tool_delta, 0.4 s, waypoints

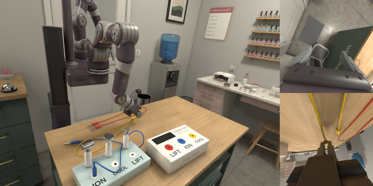R 33 437 784, 49 70 52, -75 3 66, 12. L -250 236 1376, 28 96 7, 82 -20 -54, 94. Base. Camera 499, 3 36 93, 100 -9 0

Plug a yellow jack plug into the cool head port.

R474449394565531493488 L500499500500500500500 B500500501
